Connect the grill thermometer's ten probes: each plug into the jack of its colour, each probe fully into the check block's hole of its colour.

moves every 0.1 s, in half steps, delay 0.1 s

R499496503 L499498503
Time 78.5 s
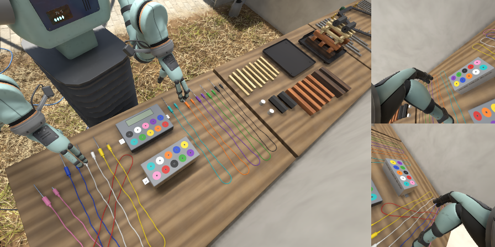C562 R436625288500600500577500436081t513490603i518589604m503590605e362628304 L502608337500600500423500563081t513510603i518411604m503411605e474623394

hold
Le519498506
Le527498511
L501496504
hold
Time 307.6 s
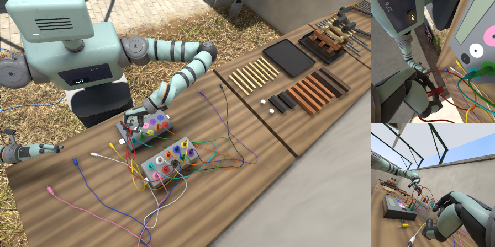C562 R412661302568564536572433482011t514523590i514556592m505536562e299625317 L469652318483553417598499480002t514472591i516454592m506462552e540624405

B500499570
B500500567
B500500561
B500499552
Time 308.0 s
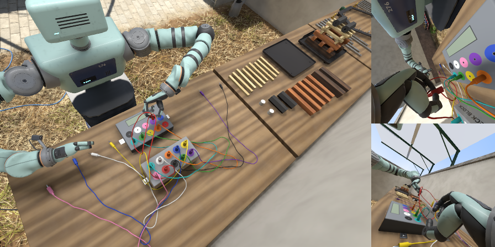C562 R435661307559564550574433498011t514523590i514556592m505536562e322625298 L488652335501553415600499501002t514472591i516454592m506462552e538624435

B500499540
B500500526
B500500512
Lt502489495i502510494m500501501
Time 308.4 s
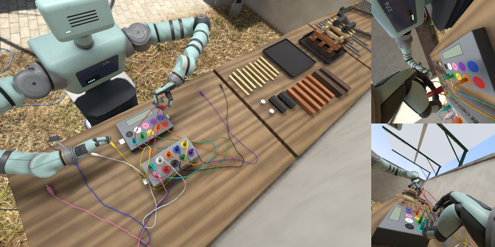C562 R446661312553564556574433506011t514523590i514556592m505536562e338625289 L496652345510553416599499511002t514472591i516454592m506462552e534624453

Lt502487494i502512493
Lt502486492i503513491
Lt502484491i503515490
Lt503482490i504516489
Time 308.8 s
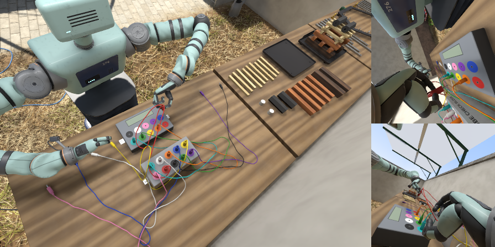C562 R446661312553564556574433506011t514523590i514556592m505536562e338625288 L496652345510553416599499512001t514472591i516454592m506463553e534624453

Lt504481489i504518487
hold
hold
L514498485
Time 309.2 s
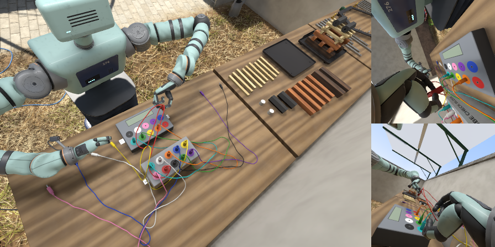C562 R446661312553564556574433506011t514523590i514556592m505536562e338625288 L496652345510553416599499512001t514472591i516454592m506463553e534624453

L534500468
L541502457
L543504456
L541510457
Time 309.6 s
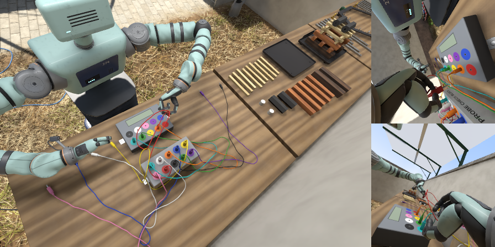C562 R446661312553564556574433506011t514523590i514556592m505536562e338625288 L503653337510554416599500511001t514472591i516454592m506463553e536627448

L538518460
L525532473
L509542489498500501500
L486538512t503483490i504516489
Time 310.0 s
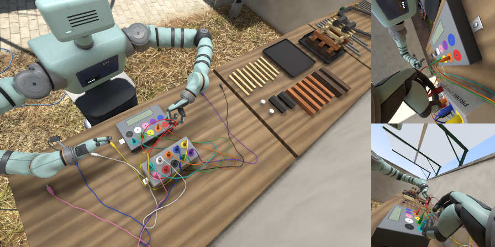C562 R446661312553564556574433506011t514523590i514556592m505536562e338625289 L510659329509553416599500511001t514472591i516454592m506463553e537633440

L465528534t502487493i502512492m500499499
L454518543t502490496i502509495
L454512543
L470514530t502489495i501510494
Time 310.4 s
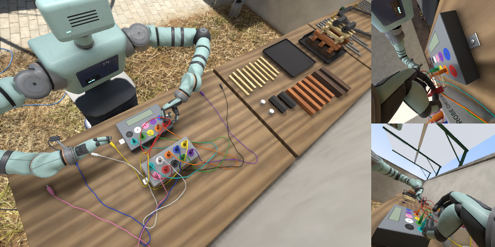C562 R446661312553564556574433506011t514523590i514556592m505536562e338625289 L503665336509553416599500511002t514472591i517454592m506462552e537635444

L486516515t502490495i501509494
L493512504
L497508502i501509495
hold
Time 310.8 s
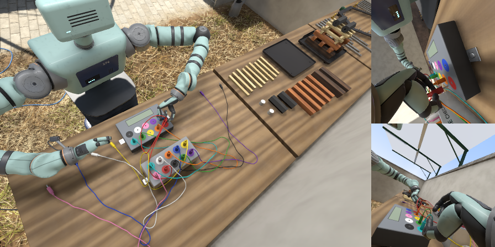C562 R446661312553564556574433506011t514523590i514556592m505536562e338625288 L500669339509553416599500511002t514472591i515454592m506462552e537635447

hold
hold
L499498503497500499500
L498498504492500503500
L498500504489500505500
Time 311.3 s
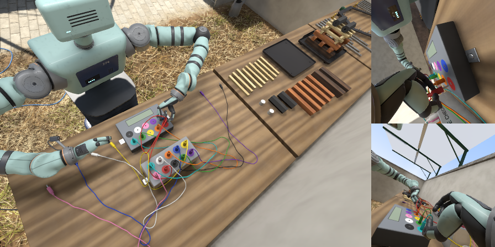C562 R446661312553564556574433506011t514523590i514556592m505536562e338625288 L500669339509552415599500511002t514472591i516454592m506462552e536635447

L498502504489500505500
L498502504489500505500
L496504505489500505500
L498504504492500503500
